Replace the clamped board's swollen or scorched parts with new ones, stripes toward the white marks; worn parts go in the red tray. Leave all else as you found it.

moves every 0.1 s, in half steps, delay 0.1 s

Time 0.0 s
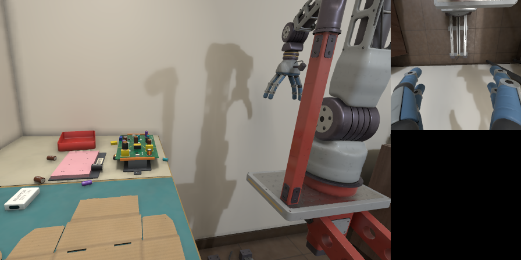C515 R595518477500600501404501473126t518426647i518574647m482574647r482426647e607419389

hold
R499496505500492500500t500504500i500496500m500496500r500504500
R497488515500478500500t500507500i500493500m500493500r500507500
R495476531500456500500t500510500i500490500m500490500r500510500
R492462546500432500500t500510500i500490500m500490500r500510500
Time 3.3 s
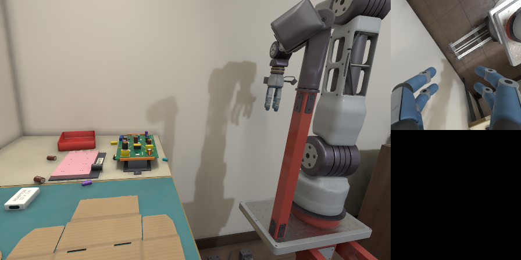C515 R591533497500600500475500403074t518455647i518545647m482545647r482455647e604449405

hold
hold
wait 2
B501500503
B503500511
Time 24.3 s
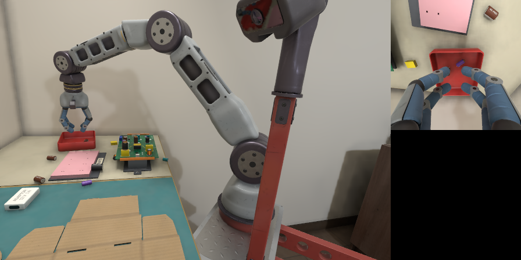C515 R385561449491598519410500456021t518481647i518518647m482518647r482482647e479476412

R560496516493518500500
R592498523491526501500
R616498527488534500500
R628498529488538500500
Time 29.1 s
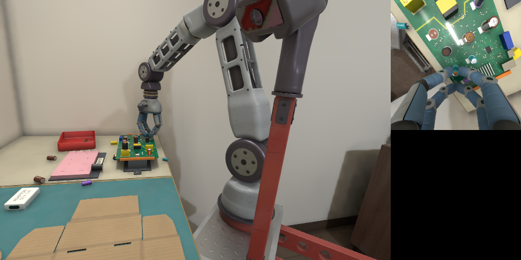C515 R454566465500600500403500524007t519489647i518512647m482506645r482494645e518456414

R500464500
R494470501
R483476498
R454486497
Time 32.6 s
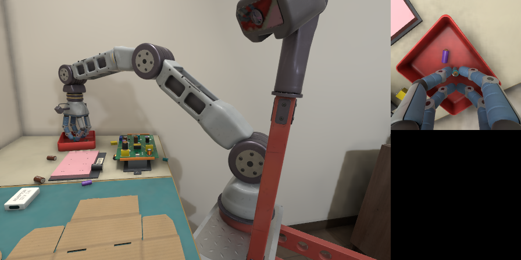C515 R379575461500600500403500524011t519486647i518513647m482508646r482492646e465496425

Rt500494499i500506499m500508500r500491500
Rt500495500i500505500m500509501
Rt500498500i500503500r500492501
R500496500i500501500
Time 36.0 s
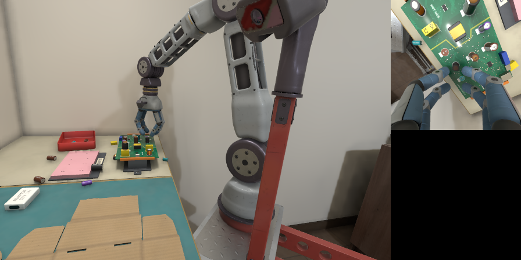C515 R456563455500600500403500524022t519481647i518519647m482519647r482481647e523454408

R500524500
R500514500
hold
hold
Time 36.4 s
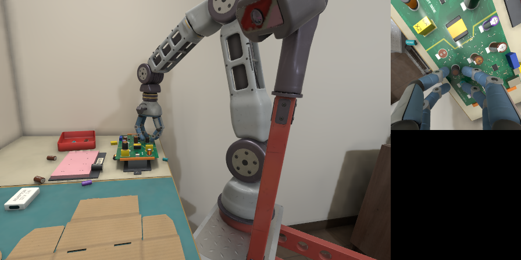C515 R455568456500600500403500524022t519481647i518519647m482519647r482481647e521455409

Rt500503500i500498500m500498500r500502500
Rt500506500i500495500m500495500r500505500
hold
Rt500506500i500495500m500495500r500505500
Rt500501499i500495500m500495500r500505500
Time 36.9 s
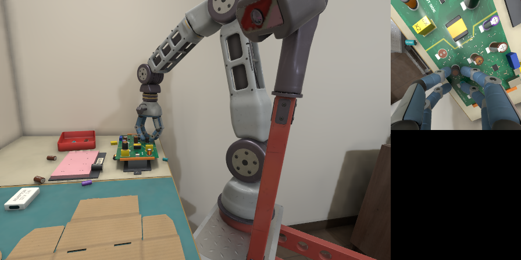C515 R455569456500600500403500524015t519485647i518516647m482516647r482484647e521455409

Rt500503499i500498500m500499500r500501500
Rt500509496i500489495m500491496r500509496
Rt500516494i500481491m500483492r500517492
Rt500520491i500475487m500478488r500522488
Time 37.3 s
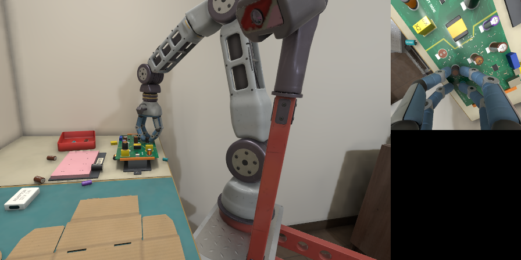C515 R455569456500600500403500524012t519486647i518514647m482512646r482488646e521455409

Rt500519491i500476488m500484491r500516491
Rt500519491i500475488m500484492r500516492
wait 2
R500494500
R500486500
R500472500
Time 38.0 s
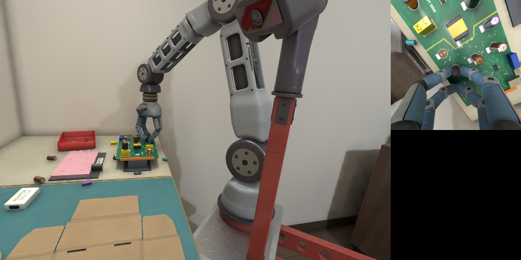C515 R456568456500600500403500524010t519487647i518513647m482505643r482495643e521455409

R500464500
R500462500
R497464499
R495468499
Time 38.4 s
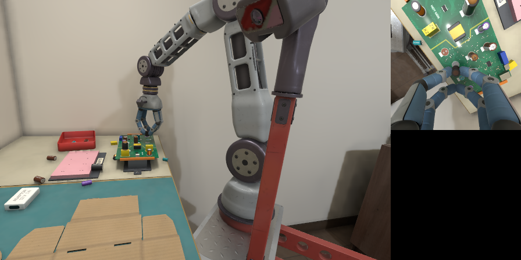C515 R455561456500600500403500524010t519487647i518513647m482505643r482495643e524454407

R483476498500502500500
R457486498500506500500
R425496495500510500500
R396500494500514500500
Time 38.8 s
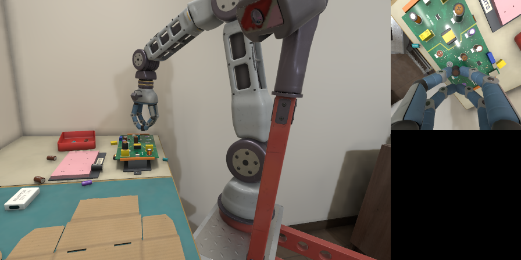C515 R449556455500600500404500527010t519487647i518513647m482505643r482495643e523454407

R378500493500516500500
R370500493500516500500
R370500493500518500500
R370502493500518500500
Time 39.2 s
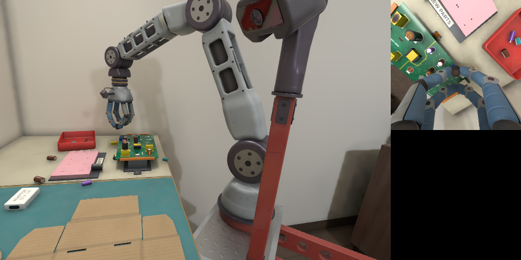C515 R423556453500600500407500538010t519487647i518513647m482505643r482495643e506460413

R370502493501518502500
R372500492501516502500
R379500492501516502500
R399502494499514503500
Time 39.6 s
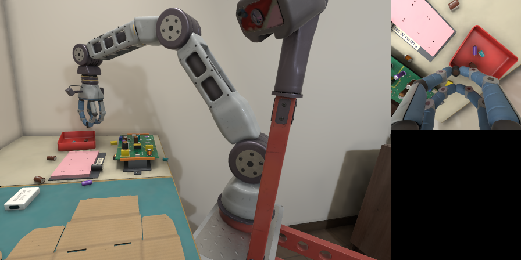C515 R396556452501600500413501550010t519487647i518513647m482505643r482495643e485473417

R421504495499510503500
R450514497501506502500
R473526497
R491530501
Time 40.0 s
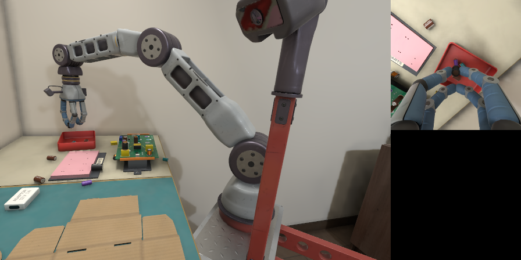C515 R382559450500600500417500555010t519487647i518513647m482505643r482495643e471486419

R498538501
R500552500
R500562500
R500556500
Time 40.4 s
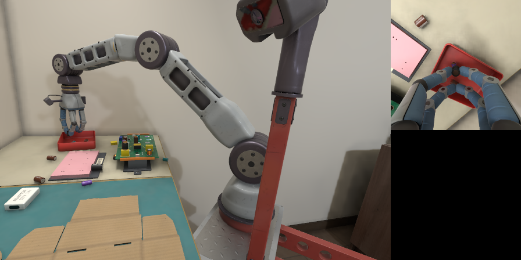C515 R381568451500600500417500555010t519487647i518513647m482505643r482495643e469488419

R501538502
R500518500
R500506500
hold
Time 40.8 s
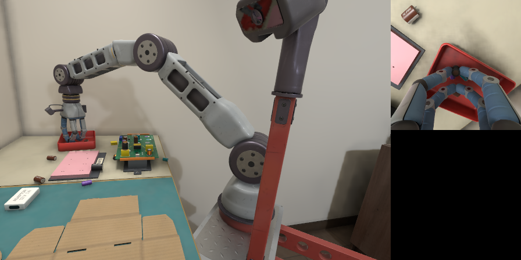C515 R381575451500600500417500555010t519487647i518513647m482505643r482495643e468490420

hold
Rt500518492i500474487
Rt500514494i500480491m500488494r500512494
Rt500505498i500493497m500496498r500504498
Rt500499500i500501500m500501500r500499500
hold
